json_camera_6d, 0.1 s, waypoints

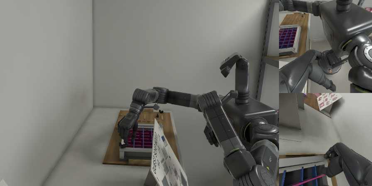R -48 228 1336, -4 97 25, -59 18 -79, 19, tips 15 21 124, 15 66 125, 6 44 75, -10 40 66, -21 39 60. L 346 196 1106, 52 85 3, 13 -4 -99, 96, tips 15 12 123, 21 -106 124, 4 -106 125, -13 -107 122, -28 -104 102. Base. Camera 659, 4 -97 -25
{"right": {"position": [-0.048, 0.228, 1.336], "rotation": [0.807, 0.181, -0.562, -0.589, 0.183, -0.787], "gripper": 0.019, "thumb": [0.015, 0.021, 0.124], "index": [0.015, 0.066, 0.125], "middle": [0.006, 0.044, 0.075], "ring": [-0.010, 0.040, 0.066], "little": [-0.021, 0.039, 0.060]}, "left": {"position": [0.346, 0.196, 1.106], "rotation": [0.844, -0.520, 0.130, 0.128, -0.041, -0.991], "gripper": 0.096, "thumb": [0.015, 0.012, 0.123], "index": [0.021, -0.106, 0.124], "middle": [0.004, -0.106, 0.125], "ring": [-0.013, -0.107, 0.122], "little": [-0.028, -0.104, 0.102]}, "base": [0.000, 0.000, 0.000]}

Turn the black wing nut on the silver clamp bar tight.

{"right": {"position": [-0.056, 0.231, 1.327], "rotation": [0.801, 0.183, -0.570, -0.597, 0.181, -0.781], "gripper": 0.021, "thumb": [0.015, 0.022, 0.124], "index": [0.015, 0.068, 0.125], "middle": [0.006, 0.044, 0.075], "ring": [-0.010, 0.040, 0.067], "little": [-0.021, 0.040, 0.060]}, "left": {"position": [0.346, 0.196, 1.106], "rotation": [0.843, -0.521, 0.130, 0.127, -0.041, -0.991], "gripper": 0.096, "thumb": [0.015, 0.012, 0.123], "index": [0.021, -0.106, 0.124], "middle": [0.004, -0.106, 0.125], "ring": [-0.013, -0.107, 0.122], "little": [-0.028, -0.104, 0.102]}, "base": [0.000, 0.000, 0.001]}
